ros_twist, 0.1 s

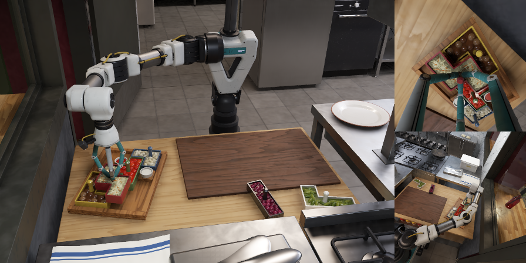R 651 -538 871, -6 1 -100, -99 -12 6, 8, tips 0 -10 198, 9 5 199, -9 6 199. Base. Camera 1754 -418 1683, -85 13 -51, 15 99 0

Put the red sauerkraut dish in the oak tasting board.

twist: {linear: {x: 0.001, y: 0.010, z: -0.004}, angular: {x: 0.04, y: -0.04, z: 0.04}}
gripper: {position: 0.021}
thumb: {thumb_x: 0.000, thumb_y: 0.000, thumb_z: 0.000}
index: {index_x: 0.000, index_y: 0.000, index_z: 0.000}
middle: {middle_x: 0.000, middle_y: 0.000, middle_z: 0.000}
cmd_vel: {linear: {x: 0.000, y: 0.000}, angular: {z: 0.00}}
